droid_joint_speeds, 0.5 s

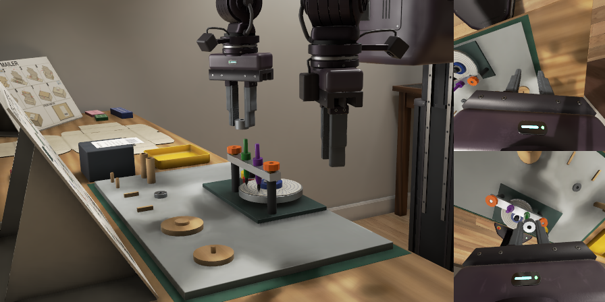R joints 110 10 -109 97 -72 17 147, 439 14 173, 0 0 -100, 50 -87 0, 24. L joints 124 59 -130 114 -74 11 -59, 433 292 163, 1 0 -100, 35 94 0, 34. Torso joints 697. Base. Camera 862 902 342, -39 -89 -23, -91 41 -3

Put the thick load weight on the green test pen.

[-0.05, -0.03, -0.02, -0.01, 0.02, -0.05, 0.02, 0.88, 0.00, 0.00, 0.00, 0.00, 0.00, 0.00, 0.00, 0.69, 0.000, 0.000, 0.000, 0.000]
